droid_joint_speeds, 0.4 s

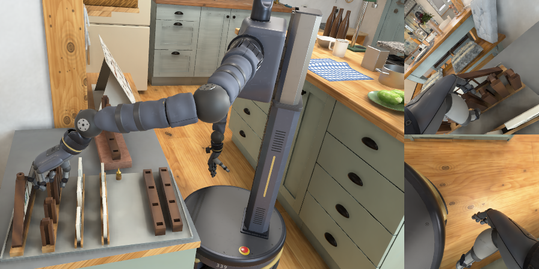R joints 21 25 -126 40 -124 11 -94, 121 -309 288, -65 17 -74, 69 -29 -67, 96, tips 15 -12 123, 21 106 124, 4 106 125, -13 107 122, -28 104 102. L joints 34 85 -51 79 70 -39 32, 494 647 786, 0 0 -100, -88 -47 0, 33, tips 15 -22 124, 23 -70 125, 6 -71 125, -10 -40 66, -22 -39 60. Torso joints 602. Base. Camera -10 1325 1413, 14 -87 -48, -97 -22 12

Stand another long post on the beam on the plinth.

[0.00, 0.00, 0.00, 0.00, 0.00, 0.00, 0.00, 0.00, 0.000, 0.000, 0.000, 0.000, 0.000, 0.000, 0.000, 0.000, 0.000, 0.000, 0.000, 0.000, 0.000, 0.000, 0.000, -0.02, -0.02, -0.01, -0.02, -0.02, 0.04, 0.01, 0.92, 0.000, -0.018, -0.005, -0.001, 0.008, -0.001, 0.000, 0.011, -0.003, 0.000, 0.000, -0.003, 0.000, 0.000, 0.000, 0.000, 0.000, 0.000, 0.000]
